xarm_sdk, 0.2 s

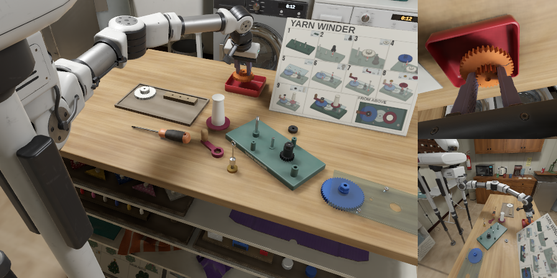R 975 -159 891, 34 0 -94, 0 100 0, 29. Base. Camera -60 -451 1470, 71 29 -64, 37 -93 -1
arm.set_servo_cartesian([975.0, -158.9, 890.9, 179.7, 19.8, -180.0])
arm.set_gripper_position(225)
base.move(0.0, 0.0, 0.0)

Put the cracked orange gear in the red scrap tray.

arm.set_servo_cartesian([976.3, -162.0, 890.0, 179.8, 19.8, -180.0])
arm.set_gripper_position(144)
base.move(0.0, -0.1, 0.0)
